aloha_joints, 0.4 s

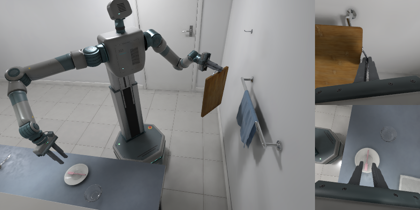R joints 84 99 -113 96 -73 49 -59, 388 -649 172, 24 25 -94, 71 -70 0, 30. L joints -10 40 21 139 22 -44 128, 570 439 455, 100 0 -1, 1 20 98, 7. Torso joints 831. Camera 1262 -504 1070, -66 41 -63, 57 82 -6
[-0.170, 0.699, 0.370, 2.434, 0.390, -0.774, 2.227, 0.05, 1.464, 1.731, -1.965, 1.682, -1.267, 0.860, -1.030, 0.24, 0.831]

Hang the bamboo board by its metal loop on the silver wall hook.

[-0.317, 0.715, 0.675, 2.411, 0.432, -0.794, 2.259, 0.00, 1.464, 1.732, -1.964, 1.682, -1.267, 0.861, -1.030, 0.24, 0.830]
